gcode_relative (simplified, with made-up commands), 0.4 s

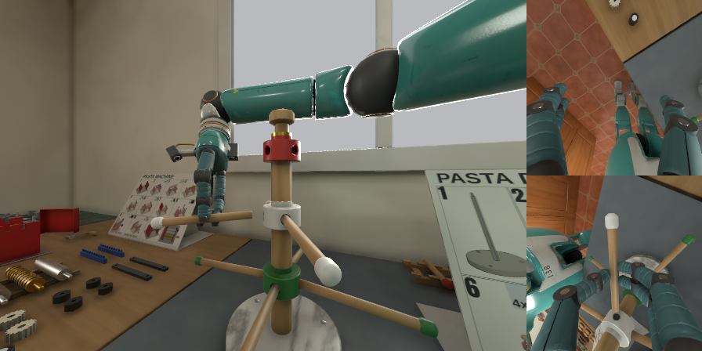R 458 -107 198, -46 20 -87, 78 -38 -50, 8, tips 0 -13 145, 12 12 146, -12 12 146. L 419 178 190, -1 -1 -100, 0 -100 1, 126, tips 0 75 145, 12 -74 147, -12 -74 147. Base. Head -31 0. Camera 186 -46 256, 86 -51 0, -51 -86 0

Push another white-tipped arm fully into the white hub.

T1 G91 G1 X-0.4 Y-2.5 Z0.5 A0.7 B-0.4 C-0.2 S0.0
